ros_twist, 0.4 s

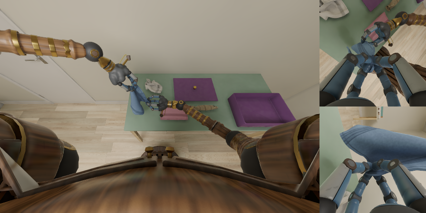R 558 105 995, 19 97 -16, 71 -2 70, 5, tips 0 -13 176, 11 -2 174, -2 11 175, -12 2 175. L 539 171 1224, -1 -47 -88, 8 -88 47, 2, tips 0 11 175, 13 1 177, 6 -11 176, -11 0 176. Base. Head 0 62. Camera 101 2 1786, 47 0 -89, 0 -100 0

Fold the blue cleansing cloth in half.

right_twist: {linear: {x: -0.012, y: -0.051, z: 0.016}, angular: {x: -0.22, y: 0.05, z: 0.37}}
right_gripper: {position: 0.000}
right_thumb: {thumb_x: 0.000, thumb_y: 0.000, thumb_z: 0.000}
right_index: {index_x: 0.000, index_y: 0.000, index_z: 0.000}
right_middle: {middle_x: 0.000, middle_y: 0.000, middle_z: 0.000}
right_ring: {ring_x: 0.000, ring_y: 0.000, ring_z: 0.000}
left_twist: {linear: {x: -0.001, y: 0.028, z: -0.018}, angular: {x: -0.12, y: -0.11, z: -0.28}}
left_gripper: {position: 0.000}
left_thumb: {thumb_x: 0.000, thumb_y: 0.000, thumb_z: 0.000}
left_index: {index_x: 0.000, index_y: 0.000, index_z: 0.000}
left_middle: {middle_x: 0.000, middle_y: 0.000, middle_z: 0.000}
left_ring: {ring_x: 0.000, ring_y: 0.000, ring_z: 0.000}
cmd_vel: {linear: {x: 0.000, y: 0.000}, angular: {z: 0.000}}
head: {pan: 0.00, tilt: 0.00}
